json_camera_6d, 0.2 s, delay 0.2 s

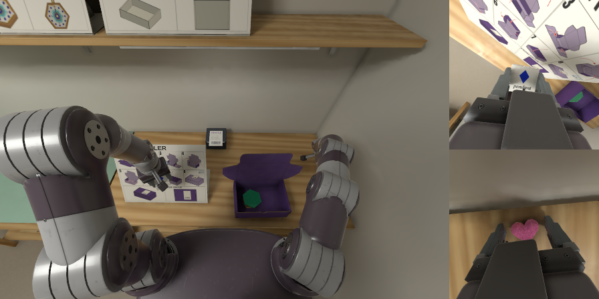R 544 96 950, 47 52 71, 7 78 -62, 84. L -249 120 683, -3 51 86, 89 -37 26, 53. Base. Head 0 52. Camera 827, 0 -61 -79
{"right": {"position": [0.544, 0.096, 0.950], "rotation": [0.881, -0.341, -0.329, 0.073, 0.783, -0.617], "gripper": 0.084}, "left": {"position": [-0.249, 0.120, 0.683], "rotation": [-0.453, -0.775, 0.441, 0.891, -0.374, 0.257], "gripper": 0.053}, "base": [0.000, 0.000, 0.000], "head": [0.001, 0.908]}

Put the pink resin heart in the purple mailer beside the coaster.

{"right": {"position": [0.543, 0.098, 0.952], "rotation": [0.881, -0.342, -0.327, 0.073, 0.781, -0.620], "gripper": 0.044}, "left": {"position": [-0.248, 0.120, 0.683], "rotation": [-0.453, -0.775, 0.441, 0.891, -0.374, 0.257], "gripper": 0.044}, "base": [0.000, 0.000, 0.000], "head": [0.001, 0.908]}
